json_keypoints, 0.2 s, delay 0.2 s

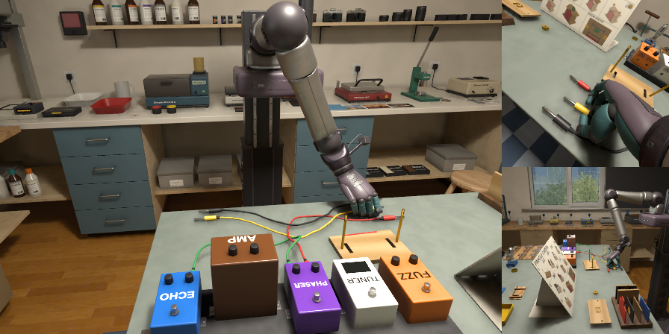R 379 245 -2, -8 30 -95, 96 27 0, 12, tips 17 28 106, 17 66 108, 7 44 74, -10 40 66, -21 39 60. Base. Camera 1133 -158 499, -91 8 -41, 10 100 -1
{"arm": {"points": [389.2, 209.8, 111.9, 363.7, 241.1, -2.2, 394.9, 249.8, -2.2], "thumb": [17.2, 27.6, 106.1], "index": [17.3, 66.3, 107.8], "middle": [6.6, 43.6, 73.8], "ring": [-9.8, 40.4, 65.7], "little": [-21.0, 38.8, 59.7]}, "base": [0.0, 0.0, 0.000]}

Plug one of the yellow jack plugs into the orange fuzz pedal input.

{"arm": {"points": [388.5, 210.0, 108.9, 363.1, 241.2, -5.3, 394.4, 249.9, -5.2], "thumb": [16.6, 27.5, 106.8], "index": [17.4, 66.5, 107.5], "middle": [6.6, 43.7, 73.9], "ring": [-9.9, 40.6, 65.6], "little": [-20.7, 38.7, 59.7]}}
